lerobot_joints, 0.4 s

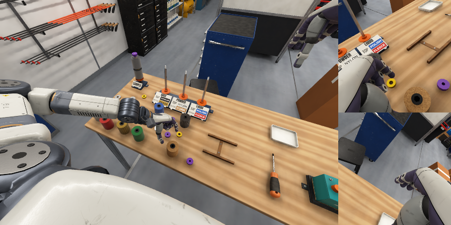R joints 99 32 -66 91 -113 98 -127, 610 -134 456, 0 0 -100, 100 0 0, 96, tips 15 -12 123, 21 106 124, 4 106 125, -13 107 122, -28 104 102. L joints 58 74 -88 131 50 -32 55, 393 161 113, -15 -37 -92, -92 39 -1, 49, tips 15 -3 125, 15 -90 125, 6 -44 75, -10 -40 66, -22 -39 59. Torso joints 819. Base. Head 25 51. Camera 118 33 645, 57 27 -78, 43 -90 0
{"right_j1.pos": 99.4, "right_j2.pos": 32.3, "right_j3.pos": -66.3, "right_j4.pos": 91.4, "right_j5.pos": -113.1, "right_j6.pos": 98.0, "right_j7.pos": -127.4, "right_grip.pos": 100, "right_thumb_x.pos": 14.9, "right_thumb_y.pos": -12.0, "right_thumb_z.pos": 123.1, "right_index_x.pos": 21.1, "right_index_y.pos": 105.6, "right_index_z.pos": 124.2, "right_middle_x.pos": 3.9, "right_middle_y.pos": 106.3, "right_middle_z.pos": 125.3, "right_ring_x.pos": -12.6, "right_ring_y.pos": 106.7, "right_ring_z.pos": 121.6, "right_little_x.pos": -28.2, "right_little_y.pos": 104.4, "right_little_z.pos": 102.2, "left_j1.pos": 58.0, "left_j2.pos": 73.7, "left_j3.pos": -88.4, "left_j4.pos": 131.1, "left_j5.pos": 50.1, "left_j6.pos": -32.3, "left_j7.pos": 54.7, "left_grip.pos": 51, "left_thumb_x.pos": 15.5, "left_thumb_y.pos": -3.0, "left_thumb_z.pos": 124.7, "left_index_x.pos": 15.1, "left_index_y.pos": -90.0, "left_index_z.pos": 125.4, "left_middle_x.pos": 6.4, "left_middle_y.pos": -43.7, "left_middle_z.pos": 74.9, "left_ring_x.pos": -10.0, "left_ring_y.pos": -40.1, "left_ring_z.pos": 65.8, "left_little_x.pos": -21.5, "left_little_y.pos": -39.0, "left_little_z.pos": 59.3, "t1.pos": 819.3, "forward.pos": 0.0, "left.pos": 0.0, "turn_left.pos": 0.0, "pan.pos": 25.3, "tilt.pos": 50.9}

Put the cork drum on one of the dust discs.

{"right_j1.pos": 99.4, "right_j2.pos": 32.3, "right_j3.pos": -66.3, "right_j4.pos": 91.5, "right_j5.pos": -113.1, "right_j6.pos": 98.0, "right_j7.pos": -127.3, "right_grip.pos": 100, "right_thumb_x.pos": 14.9, "right_thumb_y.pos": -12.0, "right_thumb_z.pos": 123.1, "right_index_x.pos": 21.1, "right_index_y.pos": 105.6, "right_index_z.pos": 124.2, "right_middle_x.pos": 3.9, "right_middle_y.pos": 106.3, "right_middle_z.pos": 125.3, "right_ring_x.pos": -12.6, "right_ring_y.pos": 106.7, "right_ring_z.pos": 121.6, "right_little_x.pos": -28.2, "right_little_y.pos": 104.3, "right_little_z.pos": 102.2, "left_j1.pos": 57.2, "left_j2.pos": 74.0, "left_j3.pos": -89.0, "left_j4.pos": 131.5, "left_j5.pos": 50.2, "left_j6.pos": -31.4, "left_j7.pos": 53.7, "left_grip.pos": 51, "left_thumb_x.pos": 15.4, "left_thumb_y.pos": -3.1, "left_thumb_z.pos": 124.8, "left_index_x.pos": 15.2, "left_index_y.pos": -90.2, "left_index_z.pos": 125.4, "left_middle_x.pos": 6.4, "left_middle_y.pos": -43.7, "left_middle_z.pos": 73.9, "left_ring_x.pos": -10.0, "left_ring_y.pos": -40.1, "left_ring_z.pos": 65.3, "left_little_x.pos": -21.3, "left_little_y.pos": -39.0, "left_little_z.pos": 59.3, "t1.pos": 819.3, "forward.pos": 0.0, "left.pos": 0.0, "turn_left.pos": 0.0, "pan.pos": 25.3, "tilt.pos": 50.9}
